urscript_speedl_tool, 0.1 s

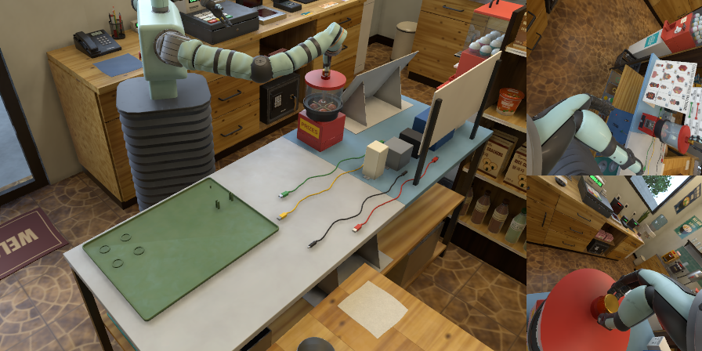R 251 743 1609, 0 100 0, 14 0 99, 31, tips 12 17 105, 20 61 105, 5 61 106. L -166 689 2060, 56 8 -82, -32 -89 -31, 81, tips 13 10 103, 18 -89 104, 3 -90 105. Base. Camera 1063, 0 62 79, 100 -1 0

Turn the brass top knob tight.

speedl(in_tool([0.007, 0.002, -0.001, -0.01, 0.08, -0.61]), a=5) # right
rq_move(191) # right
set_thumb([0.000, 0.000, 0.000]) # right
set_index([0.000, 0.000, 0.000]) # right
set_middle([0.000, 0.000, 0.000]) # right
speedl(in_tool([0.000, 0.000, 0.000, 0.00, 0.00, 0.00]), a=5) # left
rq_move(0) # left
set_thumb([0.000, 0.000, 0.000]) # left
set_index([0.000, 0.000, 0.000]) # left
set_middle([0.000, 0.000, 0.000]) # left
set_base([0.000, 0.000, 0.00])
